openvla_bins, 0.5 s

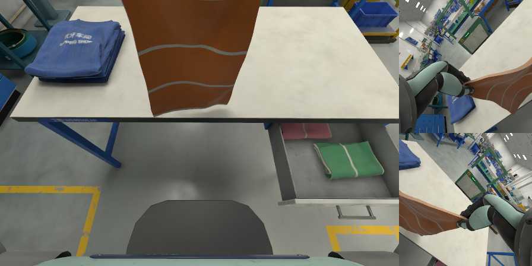R 97 -278 197, 0 44 90, 0 -90 44, 0, tips 13 29 106, 19 41 105, 4 42 106. L -122 -279 198, 0 43 90, 0 90 -43, 0, tips 13 -31 105, 20 -42 105, 3 -38 104. Base. Head 0 53. Camera 1298, 0 -45 -89

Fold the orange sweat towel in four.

128 128 128 128 128 128 0 128 128 128 128 128 128 128 128 128 128 128 128 128 128 128 0 128 128 128 128 128 128 128 128 128 128 128 128 128 128
